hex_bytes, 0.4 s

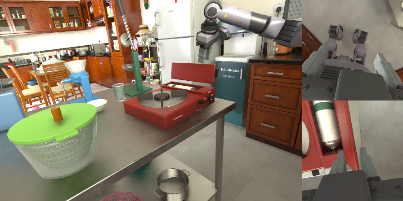R 231 125 819, -6 93 36, 72 -21 66, 30. L 164 -12 169, 0 100 0, 12 0 99, 94. Camera 338, -4 35 94, 99 11 0

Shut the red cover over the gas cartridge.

7D5811804800800800ADE7FF801800800800800000
